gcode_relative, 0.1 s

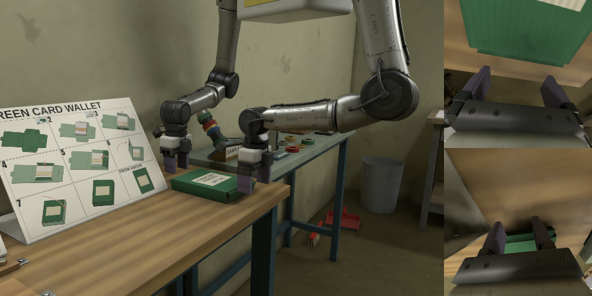R 281 -183 48, 0 -1 -100, -91 -40 1, 50. L 168 74 48, 0 1 -100, -92 -40 -1, 94. Base. Camera 737 812 363, -52 -82 -23, -85 53 1

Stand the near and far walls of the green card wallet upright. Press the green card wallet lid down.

T1 G91 G1 X-0.5 Y2.1 Z-5.7
T2 G91 G1 X0.8 Y-2.2 Z-6.0
